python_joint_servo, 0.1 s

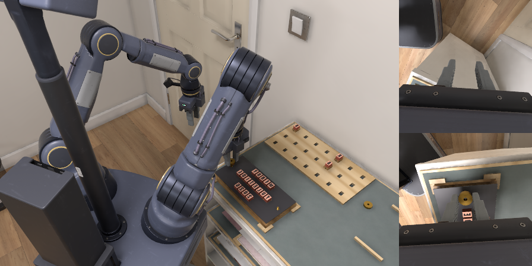R joints 2 24 1 125 -36 37 -31, 361 -221 71, 0 0 -100, 87 -50 0, 25. L joints -39 50 -13 86 -8 54 124, 470 -32 109, 0 -1 -100, 100 -3 0, 36. Torso joints 503. Base. Camera -423 -508 984, 65 33 -68, 41 -91 -5
right.servo_j([0.029, 0.410, 0.017, 2.179, -0.628, 0.639, -0.536])
right.gripper.move(0.025)
left.servo_j([-0.688, 0.880, -0.228, 1.504, -0.148, 0.949, 2.162])
left.gripper.move(0.036)
torso.move(0.503)
base.move(0.000, 0.000, 0.000)

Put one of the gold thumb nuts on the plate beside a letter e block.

right.servo_j([0.031, 0.414, 0.015, 2.181, -0.630, 0.632, -0.535])
right.gripper.move(0.000)
